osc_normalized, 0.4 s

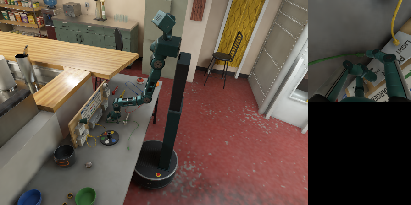R 470 95 23, 61 7 -79, 78 9 61, 39, tips 0 30 106, 23 14 152, -23 14 152. Base. Camera -126 1289 1269, 12 -78 -61, -97 -21 8

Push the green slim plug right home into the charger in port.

[0.005, -0.001, -0.084, 0.000, 0.000, 0.046, 0.46, 0.000, 0.000, 0.000, 0.000, 0.000, 0.000, 0.000, 0.000, 0.000, 0.000, 0.000, 0.000]
